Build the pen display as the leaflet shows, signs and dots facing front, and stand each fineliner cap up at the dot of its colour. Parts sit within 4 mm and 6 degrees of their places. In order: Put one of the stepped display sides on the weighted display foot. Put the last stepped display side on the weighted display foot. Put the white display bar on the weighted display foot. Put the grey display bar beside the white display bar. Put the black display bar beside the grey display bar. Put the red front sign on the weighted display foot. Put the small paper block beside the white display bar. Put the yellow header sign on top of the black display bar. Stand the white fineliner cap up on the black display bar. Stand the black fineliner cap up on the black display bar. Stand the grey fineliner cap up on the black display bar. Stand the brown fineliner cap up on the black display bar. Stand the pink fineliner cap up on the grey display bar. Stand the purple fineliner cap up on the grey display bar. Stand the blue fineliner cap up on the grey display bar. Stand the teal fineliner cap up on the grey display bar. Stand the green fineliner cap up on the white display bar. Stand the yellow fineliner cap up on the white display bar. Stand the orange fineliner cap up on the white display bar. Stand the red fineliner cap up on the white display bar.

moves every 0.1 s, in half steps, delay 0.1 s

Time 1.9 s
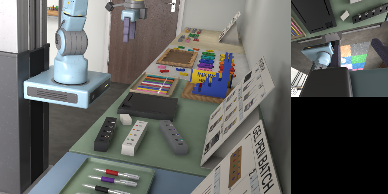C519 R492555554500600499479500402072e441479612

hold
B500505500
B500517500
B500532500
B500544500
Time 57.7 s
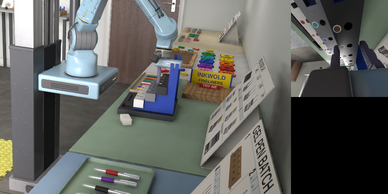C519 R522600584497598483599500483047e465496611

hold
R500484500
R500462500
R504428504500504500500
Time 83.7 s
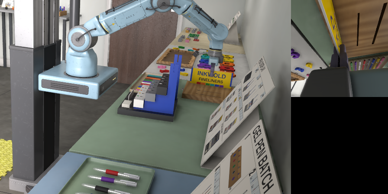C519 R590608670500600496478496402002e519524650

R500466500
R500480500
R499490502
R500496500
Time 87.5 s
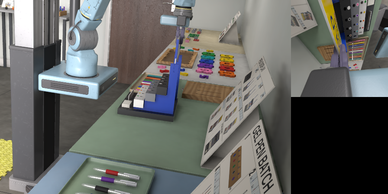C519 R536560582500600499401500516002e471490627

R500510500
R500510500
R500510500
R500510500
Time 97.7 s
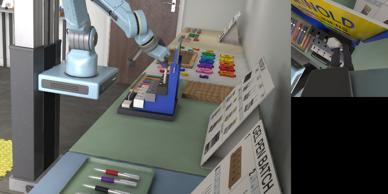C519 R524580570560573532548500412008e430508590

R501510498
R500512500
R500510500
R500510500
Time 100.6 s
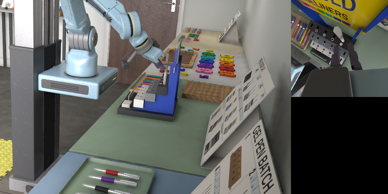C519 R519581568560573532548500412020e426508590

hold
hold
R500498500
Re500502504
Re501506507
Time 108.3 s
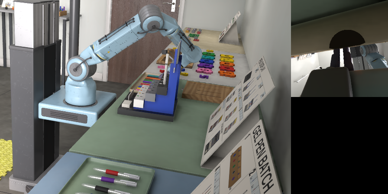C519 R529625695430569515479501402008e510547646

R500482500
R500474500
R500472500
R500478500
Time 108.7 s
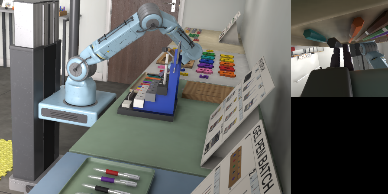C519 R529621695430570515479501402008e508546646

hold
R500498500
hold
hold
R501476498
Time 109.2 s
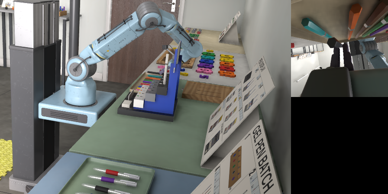C519 R529618695430569515479501402008e507544646

R500450491499500497500
R497420474498500490500e450454489
R496402454497500483500
R492404429495500473500
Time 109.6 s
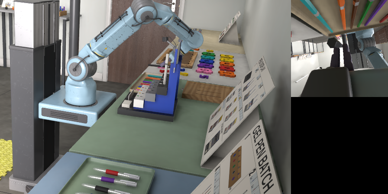C519 R529605691433573515479501402008e501538645

R491416411494498466500
R489430396493498461500
R491444391492500458500
R491452382491500455500
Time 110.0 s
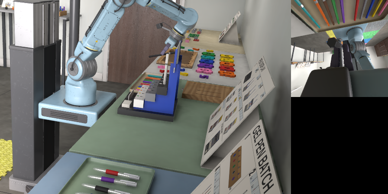C519 R527588671455589511480502402008e478523643

R489460377490498453500
R490468375490498453500
R493474374490500453500
R494478372489500450500
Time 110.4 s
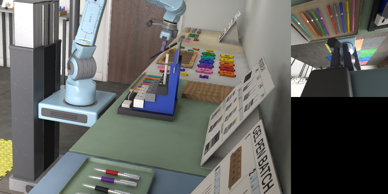C519 R526579641494600504482503402008e450513652

R493482374489500450500
R495486370489500450500
R496490369489500450500
R495494370489500450500
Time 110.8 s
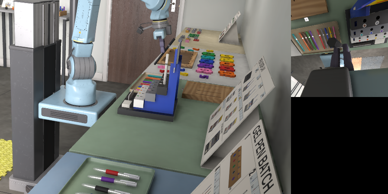C519 R525576616526597497483502401008e443511657

R497498369489500450500
R502504374490502453500
R505508386491502455500
R509514418494502468500
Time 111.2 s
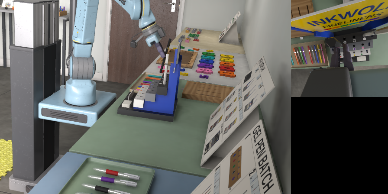C519 R525575589558581491484500401008e442512652

R512516453495500482500e498508454
R511512483497500492500
hold
hold
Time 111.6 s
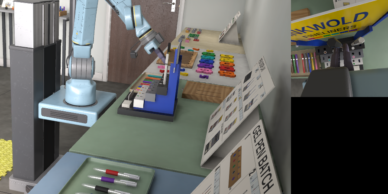C519 R526578580567573488484499401008e442513643

hold
hold
R503506499
R503510499
R502512501
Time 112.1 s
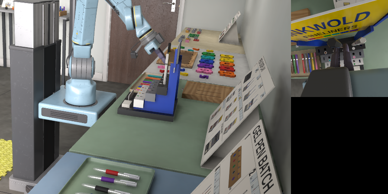C519 R527578580567573488484499401008e442513643

R500510500
R500510500
R500510500
R500510500
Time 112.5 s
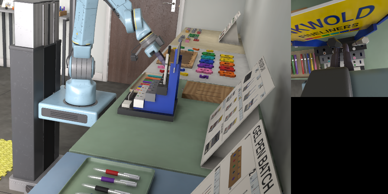C519 R527581580567573488484499401008e442513642

R500510500
R500510500
R500510500
R500510500
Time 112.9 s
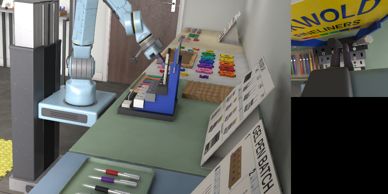C519 R527583580567573488484499401008e442514640

R500510500
R500512500
R500512500
R500508500
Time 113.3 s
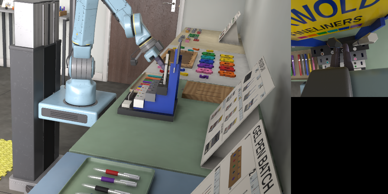C519 R527585580567573488484499401008e442514639

R500504500500500500511
hold
hold
hold
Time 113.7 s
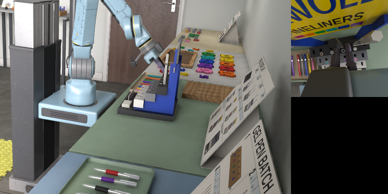C519 R527587579567573488484499401019e442514639

hold
R500498504
R501498507
hold
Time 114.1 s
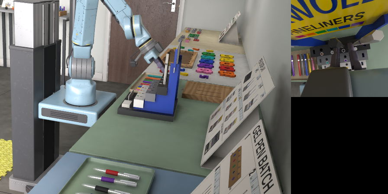C519 R527586580567573488484499401020e442514640

hold
hold
hold
hold
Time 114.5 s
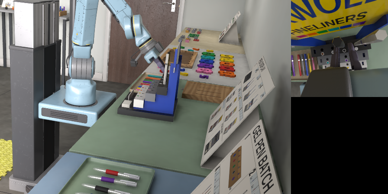C519 R527586580567573488484499401020e442514640

R488488501
R479476507501500503500
R471472528503500513500
R472476548507500526495
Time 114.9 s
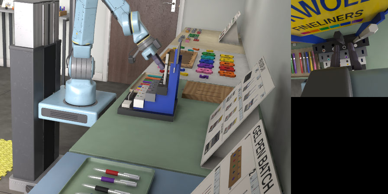C519 R524583582566574489484499401020e441513643

R482496569509500540500
R492522579510500547500
R498538586512500553500
R497542592514500558500
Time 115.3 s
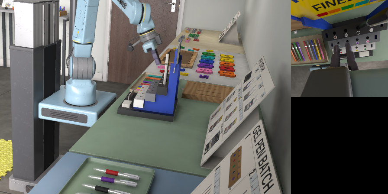C519 R520585600536593495483502401015e443512652

R501548597512500562500
R500552600511502563500
R501554603513502564500
R502556604514500567500e584534434
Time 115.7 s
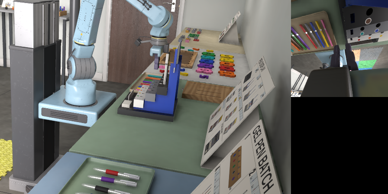C519 R519596621491600504480502402015e453514644

R503558602512500566500e602544434
R503560602513502564500
R504562600512500562500
R506562588511500554500
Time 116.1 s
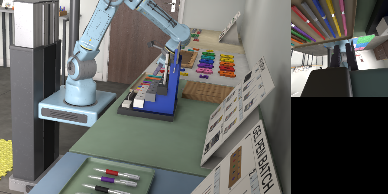C519 R520607640451587511479501402015e470522634

R504554569508500542500
R500542540506500525500
R500526518503500513500
R499512506
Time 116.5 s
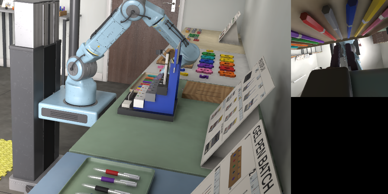C519 R520618653429569515479500402015e492536631

hold
hold
hold
R502512501
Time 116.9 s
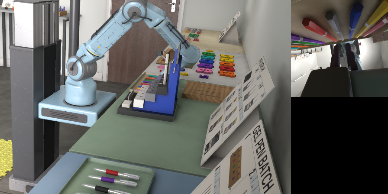C519 R520618653429569515479500402015e492536631

R503524499
R501530498
R500526500501500498497
R500518500
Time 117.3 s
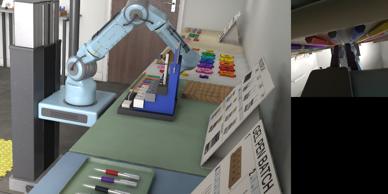C519 R520623653429569515479500402015e494538630

R499506497
hold
hold
R500500500500500500489
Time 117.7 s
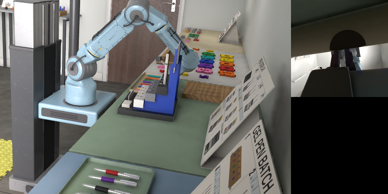C519 R520625652430569516479500402012e495539629

hold
hold
hold
R500498500
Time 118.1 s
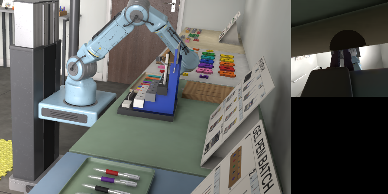C519 R520625652430569515479500402009e495539629

R500488500
R500476500
R500472500
R500474500
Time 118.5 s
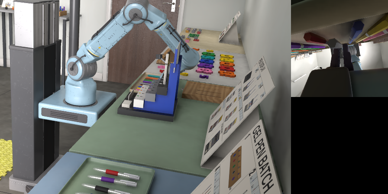C519 R520621653430570516479500402008e493537630

R500484500
hold
hold
R501480498e490494497
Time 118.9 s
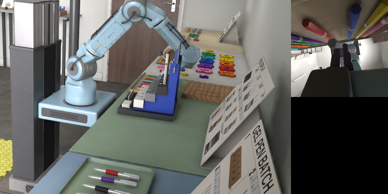C519 R520619653430569516479500402008e492536631

R501456494499500497500e474480503
R498428481497500487500e448460515
R499408466496500476500e423444525
R498404445493500461500e400436531
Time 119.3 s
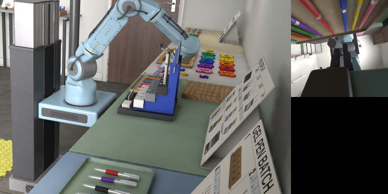C519 R520604648437576514479501402008e481528633

R499414430491498451500
R498430419490498444500
R500444413488500438500
R502454410487500436500
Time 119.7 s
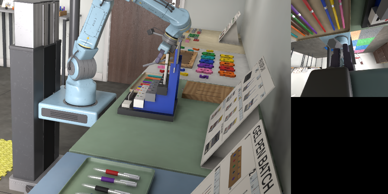C519 R520589634468594509480502402008e463518640

R504462411486500437500
R507470410486500437500
R508476412486498437500
R508480415488498438500
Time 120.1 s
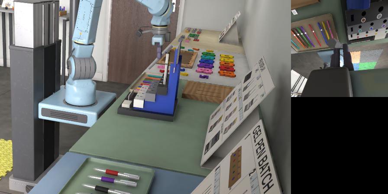C519 R522581612520598498483502401008e444512654

R508482419488500443500
R513488424488502447500
R516492432488502452500
R517498439491500460500
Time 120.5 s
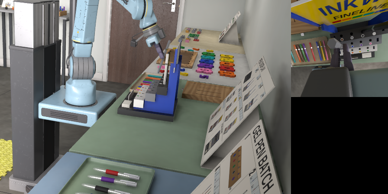C519 R525577596557582490484500401008e441511655

R519502456494500472500
R520506474497502483500
R514506489
hold
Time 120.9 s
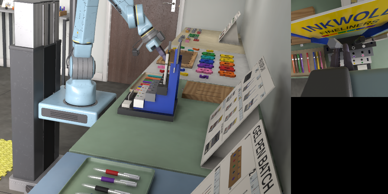C519 R528578589567573488483499401008e442512650

hold
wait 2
R501506503
R500510504
R501510503
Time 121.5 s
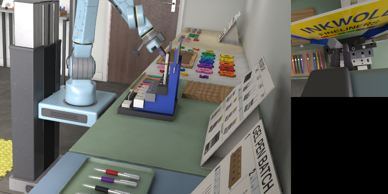C519 R528579589567573488483499401008e442512650

R500510500
R500512500
R500512500
R500510500
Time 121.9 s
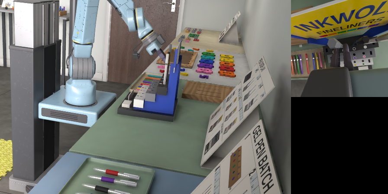C519 R528581589567573488483499401008e442512649

R500510500
R499510502
R500510500
R500510500
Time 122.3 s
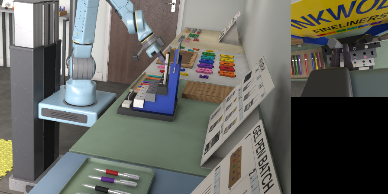C519 R528583589567573488483499401008e443512648

R500512500
R499510502
R500510500
hold
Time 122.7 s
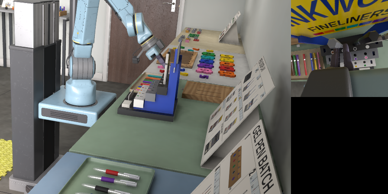C519 R528585589567573488483499401008e443512647

R500504500500500500511
hold
hold
hold
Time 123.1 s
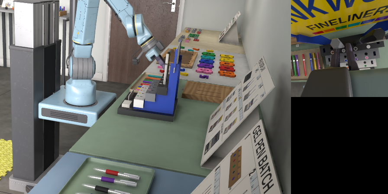C519 R528586589567573488483499401020e443512647

hold
R501498503
R502498505
hold
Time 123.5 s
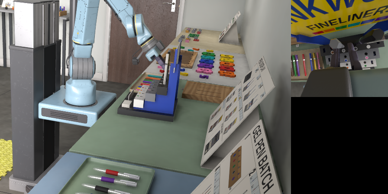C519 R529586590567573488483499401020e443512647

hold
R490488502
R479478507
R473472531503498513500
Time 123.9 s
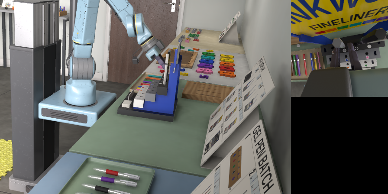C519 R528585590567573488483499401020e442512648

R475476559507498526495
R486496582508500538500
R496518594509500545500
R503532602512500548500
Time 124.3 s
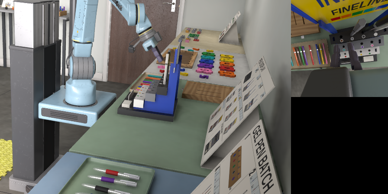C519 R523581602554584491483500401020e440511659

R504540609512500553500
R508544615512500557500
R508544615512500557500
R506546614511500554500e563516431
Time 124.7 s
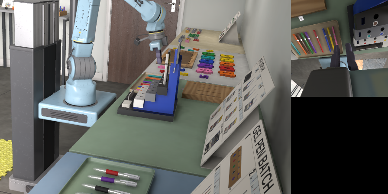C519 R523590628514599499482502402015e447512654

R508546615511500554500e584526425
R509546614511502554500
R510550616511500554500
R508550611512500553500
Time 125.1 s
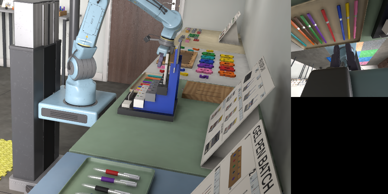C519 R525600653474596507480502402015e468519641

R509552609512500553500
R510554603511500550500
R509554594509500545500
R507546568506500532500
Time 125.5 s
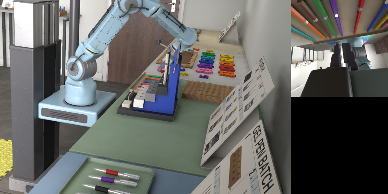C519 R526612676439578514479501402015e495535639

R503536539504500520500e554548500
R501522516503502508500
hold
R499500502500500500500
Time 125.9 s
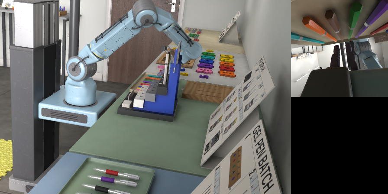C519 R527618683430569516479501402015e503542639

hold
hold
R500508500
R500520500
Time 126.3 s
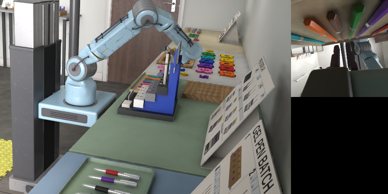C519 R527619684430569515479501402015e503542640

R500528500
R500530500502500501497
R499520497
R500508496
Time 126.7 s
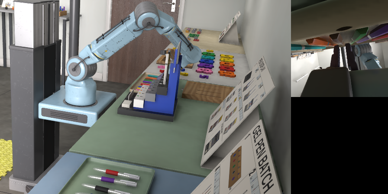C519 R527624684429569516479501402014e505544639

R499502497
hold
hold
R500500500500500500489
hold
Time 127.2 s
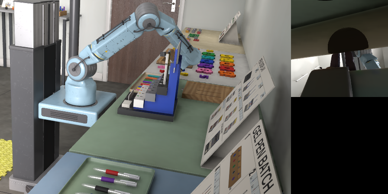C519 R527625683429569516479501402012e506545639

hold
hold
hold
hold
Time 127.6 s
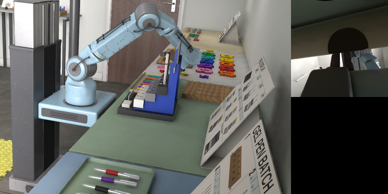C519 R527625683429569516479501402009e506545639

R500496500
R500486500
R500476500
R500472500
